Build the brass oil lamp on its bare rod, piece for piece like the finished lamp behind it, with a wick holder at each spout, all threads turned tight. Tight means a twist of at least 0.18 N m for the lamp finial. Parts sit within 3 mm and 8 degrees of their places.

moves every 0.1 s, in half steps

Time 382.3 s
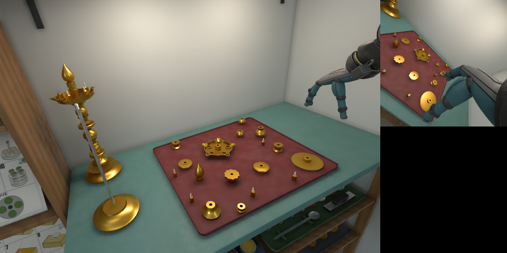C528 R578558376500600500463500593080t513490603i518589604m503590605e619534283

R501500502
Rm500499500
Ri498500500m500484499
Ri496500500m500463488
Ri496500500m501453468
Ri497500500m502465463
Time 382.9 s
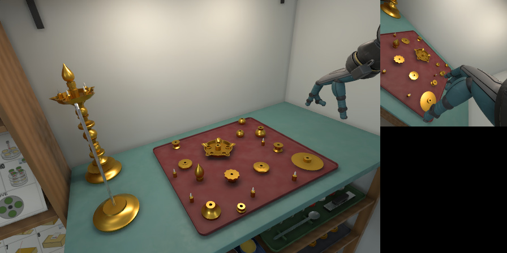C528 R578558376500600500463500593064t513490603i514589604m504545584e619534283

hold
hold
Rm500499494
Rm500500496
R501496502m500500497
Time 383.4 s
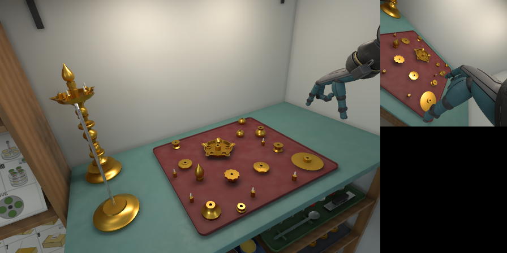C528 R578558376500600500463500593060t513489603i513589604m505536563e619534283

R501486502e500486500
R501470502e500470500
R501454502e500454500
R501438502e499446503
R501432502e499442503
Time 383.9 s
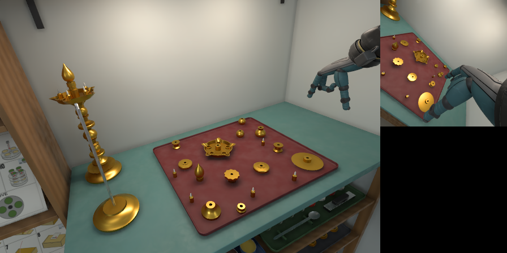C528 R578551376500600500463500593060t513489603i513589604m505536563e619529283

R501432502e499440503
R501434502e499440503
R500438500e500440500
R500440500e500440500
R501442502e500440500
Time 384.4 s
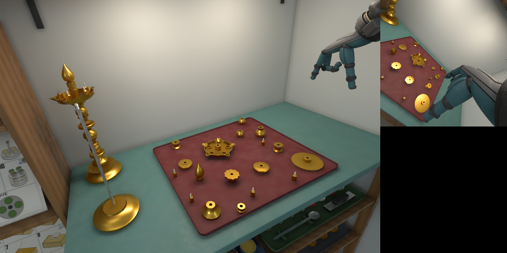C528 R578538375500600500463500593060t513489603i513589604m505536563e619517284

R501442502e500440500
R501442502e500440500
R501442502e500440500
R501442502e500440500
R501448502e501440497
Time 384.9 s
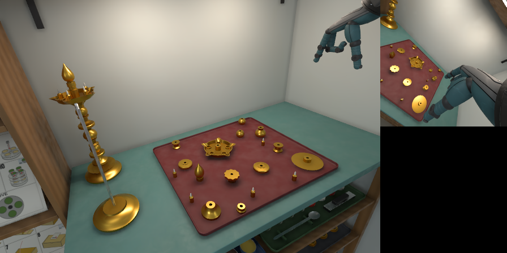C528 R578527376500600500463500593060t513489603i513589604m505536563e619506284

R501460502e501446497
R501474502
hold
hold
hold
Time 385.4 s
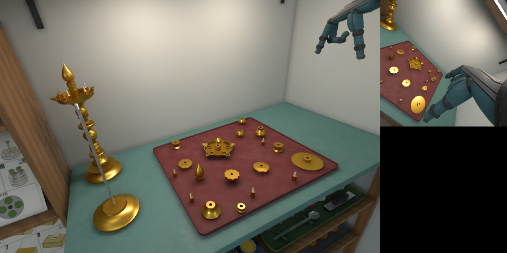C528 R578523376500600500463500593060t513489603i513589604m505536563e619499283

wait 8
R502500504
hold
hold
hold
hold
B503501501
B512506502
R497500504 B525512505
